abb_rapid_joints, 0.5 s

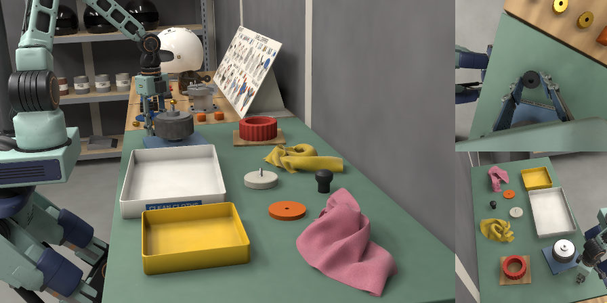R joints 94 -29 128 121 33 46 -119, 329 269 25, 0 0 -100, 75 66 0, 43. Torso joints 230. Base. Camera 378 -1388 480, 11 94 -31, 99 -12 -4
MoveAbsJ [94.4,-28.9,127.7,120.8,32.6,45.6,-118.8], vmax, fine, tool0;
g_MoveTo 42.5;
Set_torso [230.5];
Set_base [0.0,0.0,0.0];

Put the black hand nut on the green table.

MoveAbsJ [94.3,-28.9,127.7,120.9,32.7,45.5,-118.8], vmax, fine, tool0;
g_MoveTo 59.7;
Set_base [0.1,0.0,0.0];
